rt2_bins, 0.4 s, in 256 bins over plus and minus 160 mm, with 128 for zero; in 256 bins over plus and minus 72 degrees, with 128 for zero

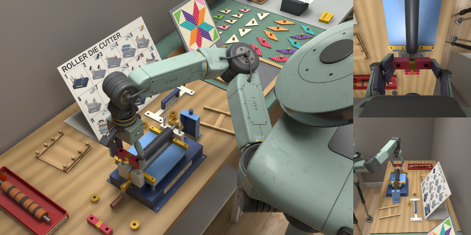R 592 83 177, 0 -1 -100, -100 1 0, 83. Base. Camera 59 607 1022, 42 -60 -68, -81 -58 1

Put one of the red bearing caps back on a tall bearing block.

0 128 128 120 128 128 128 97 128 128 128
